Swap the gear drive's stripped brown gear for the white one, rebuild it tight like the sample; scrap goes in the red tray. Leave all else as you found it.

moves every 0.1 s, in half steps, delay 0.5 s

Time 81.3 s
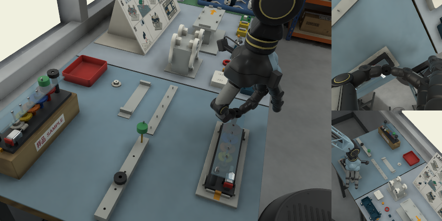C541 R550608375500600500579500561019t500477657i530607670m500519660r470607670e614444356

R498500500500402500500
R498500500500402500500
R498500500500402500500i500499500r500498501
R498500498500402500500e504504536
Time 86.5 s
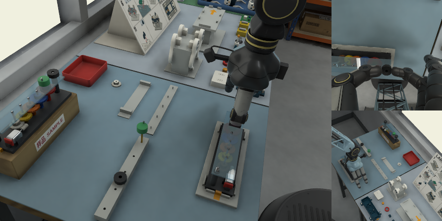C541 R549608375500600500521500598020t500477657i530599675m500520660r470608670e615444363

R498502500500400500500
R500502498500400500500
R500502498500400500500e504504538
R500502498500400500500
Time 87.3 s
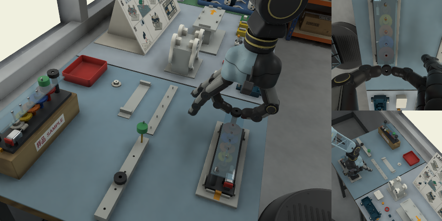C541 R549608375500600500404500529020t500477657i530594677m500520660r470608670e617444375

hold
R500502500500520500500t500499500m500501500
R498500500500558500500t500499500m500501500
R498500500500588500500t500495500m500505500
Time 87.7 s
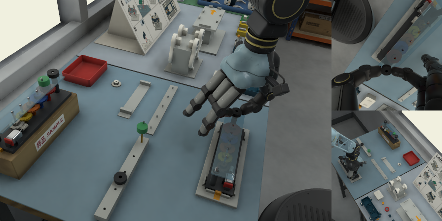C541 R549608375499600500406499466020t500477657i530594677m500520660r470608670e618445383

R500500500500598500500t500495500i500515492m500505500r500508494
R500500502500598500500t500495500i500517491r500507495
R500500502500598500500t500498500i500517490r500512490
R500500502500598500500t500500501i500515489
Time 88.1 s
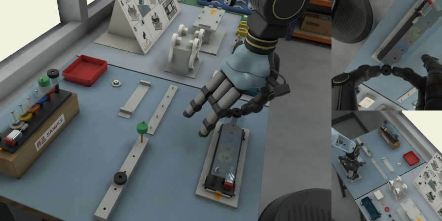C541 R549608375500600500404500473024t500475657i530594677m500522660r470608670e618445383

R502500500500598500500t500501500i500513490r500509493e498498478
R502500500500598500500i500510492r500508493
R502500502500598500500i500506495
R502500500500598500500
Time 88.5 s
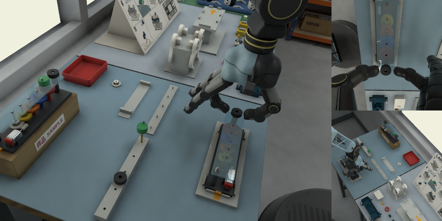C541 R549608375500600500410500543033t500470657i530608670m500527660r470612667e617444376

R502500500500598500500r500503497
R502500500500598502500
R500500500500598502500r500503497
R502498500500596500500r500503497
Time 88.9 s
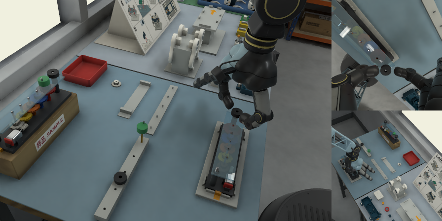C541 R549608375500600500462500592033t500471657i530623659m500527660r470619662e616444370

R500500500500596500500
R500500498500598500500r500505496
R502500498500598500500t500501500m500499500r500509492
R502500498500598500500t500504500m500495500
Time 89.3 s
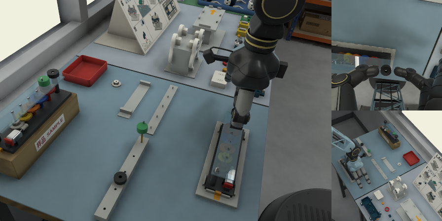C541 R549608375500600500533500594033t500471657i530624657m500527660r470617664e615444364

R500500498500596500500t500508500
R500500500500572500500t500504500m500495500
R500500500500534500500t500503500m500495500
Rt500497500m500495500
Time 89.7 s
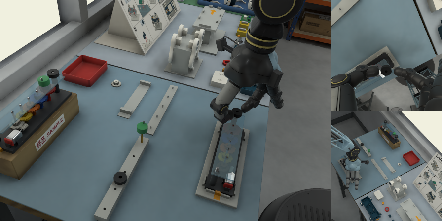C541 R549608375500600500588500548033t500471657i530624657m500527660r470617664e614444357

Rt500499500m500498499
Rt500502498i500494505m500494496r500501499
Rt500506497i500493506m500491494r500497502
R500500500500474500500i500492506m500491495r500494505
